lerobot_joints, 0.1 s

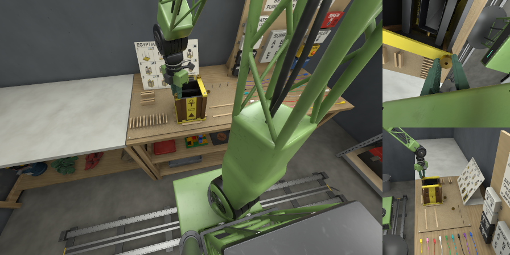R joints -16 6 133 0 42 73, 495 122 194, 0 0 -100, -84 -54 0, 24. Torso joints 546. Camera 11 176 599, 57 -15 -81, -25 -97 0
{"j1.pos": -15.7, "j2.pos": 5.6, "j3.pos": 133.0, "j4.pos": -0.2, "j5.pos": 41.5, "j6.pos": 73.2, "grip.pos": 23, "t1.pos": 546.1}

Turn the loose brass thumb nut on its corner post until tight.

{"j1.pos": -15.7, "j2.pos": 5.6, "j3.pos": 133.0, "j4.pos": -0.2, "j5.pos": 41.6, "j6.pos": 93.7, "grip.pos": 14, "t1.pos": 546.1}
